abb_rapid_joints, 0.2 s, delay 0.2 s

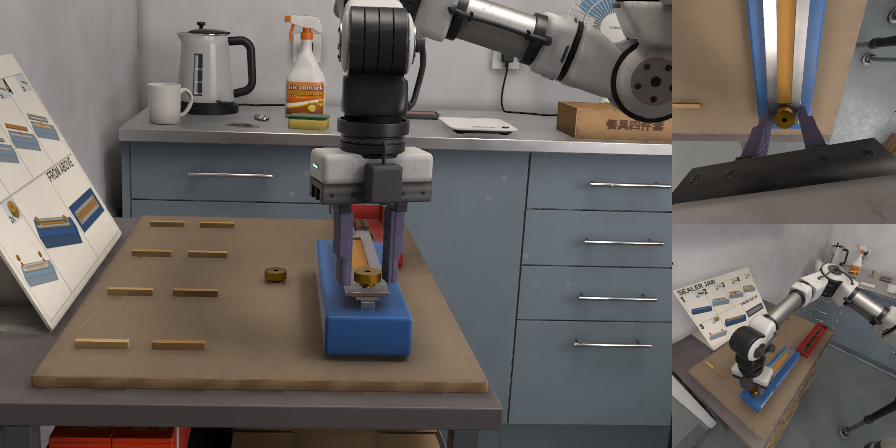R joints -7 107 -97 102 -75 80 164, 511 429 92, 0 0 -100, -85 -53 0, 37. Torso joints 649. Base. Camera 316 1296 349, 25 -94 -23, -96 -26 4
MoveAbsJ [-7.1,106.7,-97.0,101.6,-74.7,80.0,164.2], vmax, fine, tool0;
g_MoveTo 37.2;
Set_torso [648.8];
Set_base [0.0,0.0,0.0];

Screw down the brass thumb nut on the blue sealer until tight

MoveAbsJ [-6.9,104.3,-95.0,101.6,-76.7,82.4,129.8], vmax, fine, tool0;
